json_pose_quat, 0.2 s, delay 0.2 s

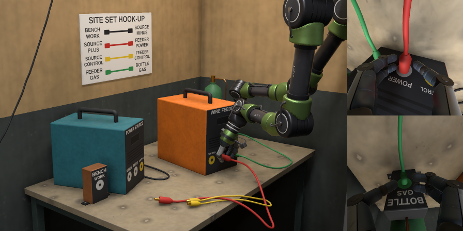R 651 -356 87, 21 3 -98, -2 100 3, 27, tips 0 -23 130, 12 22 130, -12 22 130. L 482 18 70, 29 -31 -91, 20 95 -26, 34, tips 0 26 145, 12 -25 147, -12 -25 147. Base. Camera -479 1659 712, 59 -77 -24, -80 -60 0
{"right": {"position": [0.651, -0.356, 0.087], "rotation": [0.106, -0.009, 0.994, 0.015], "gripper": 0.027, "thumb": [0.000, -0.023, 0.130], "index": [0.012, 0.022, 0.130], "middle": [-0.012, 0.022, 0.130]}, "left": {"position": [0.482, 0.018, 0.070], "rotation": [0.162, 0.080, 0.973, -0.145], "gripper": 0.034, "thumb": [0.000, 0.026, 0.145], "index": [0.012, -0.025, 0.147], "middle": [-0.012, -0.025, 0.147]}, "base": [0.000, 0.000, 0.000]}

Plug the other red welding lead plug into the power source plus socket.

{"right": {"thumb": [0.000, -0.022, 0.129], "middle": [-0.012, 0.023, 0.131]}, "left": {"position": [0.476, 0.023, 0.092], "rotation": [0.162, 0.078, 0.973, -0.145]}}
